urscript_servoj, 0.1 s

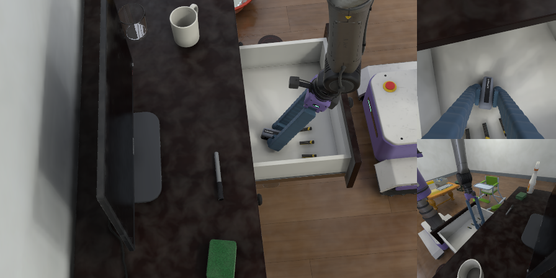R joints -27 77 109 -140 24 10, 664 202 489, 31 -13 -94, -38 -92 0, 29. Torso joints 209. Camera 828 1018 2018, 3 -47 -88, -100 7 -7
servoj([-0.4665, 1.3467, 1.8941, -2.4502, 0.4113, 0.1816])
rq_move(216)
set_torso([0.209])

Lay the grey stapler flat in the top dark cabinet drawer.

servoj([-0.4665, 1.3477, 1.8946, -2.4519, 0.4116, 0.1835])
rq_move(191)
